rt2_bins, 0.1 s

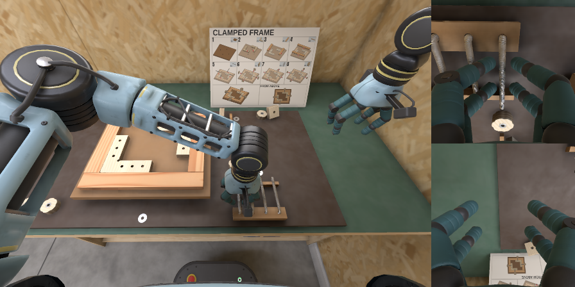R 447 -343 196, 0 0 -100, 0 100 0, 57, tips 19 -36 131, 19 36 131, -19 36 131, -19 -36 131. L 323 -66 41, 0 0 -100, -1 100 0, 16, tips 19 16 131, 19 -16 131, -19 -16 131, -19 16 131. Base. Head 0 52. Camera 129 -2 529, 61 0 -79, 0 -100 0

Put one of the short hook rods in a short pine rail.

0 128 128 128 128 128 128 125 128 128 128 128 128 128 128 128 128 128 128 128 128 128 128 128 128 128 231 128 124 128 128 132 128 128 132 128 128 124 128 128 128 128 128 128
